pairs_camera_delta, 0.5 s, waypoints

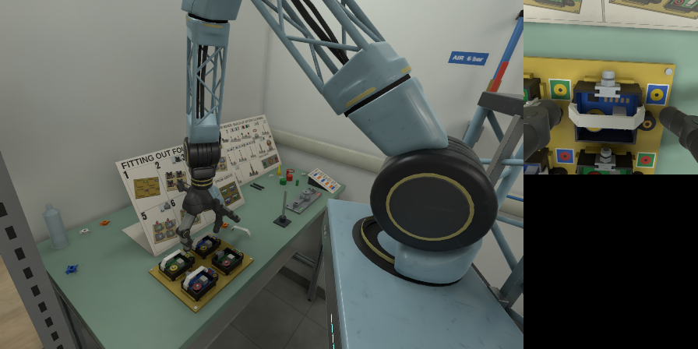R -183 189 799, -8 91 41, 59 -29 75, 92, tips 0 -59 176, 30 124 157, 0 56 178, -30 124 157. Base. Camera 584, 8 -90 -43

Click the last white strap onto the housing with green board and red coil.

position x=+8 y=-85 z=-41 grip=+1 thumb thumb_x=+0 thumb_y=+0 thumb_z=+0 index index_x=+0 index_y=+0 index_z=+0 middle middle_x=+0 middle_y=+0 middle_z=+0 ring ring_x=+0 ring_y=+0 ring_z=+0
